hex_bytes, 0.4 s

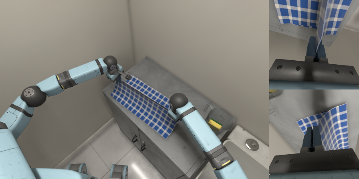R 168 781 326, 18 98 3, -79 16 -59, 2. L -169 810 602, 7 99 8, -67 11 -74, 2. Camera 1839, -7 84 54, 100 8 0

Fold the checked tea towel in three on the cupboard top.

7DB77884C82C816829FEA7F178484280E80E802FF5
